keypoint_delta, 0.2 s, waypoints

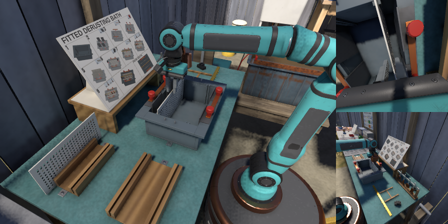R 17 490 722, 0 100 0, -91 0 41, 18. Base. Camera 639, 0 65 76, 100 0 0

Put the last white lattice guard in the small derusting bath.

R467462475499500499499500499 B500500500
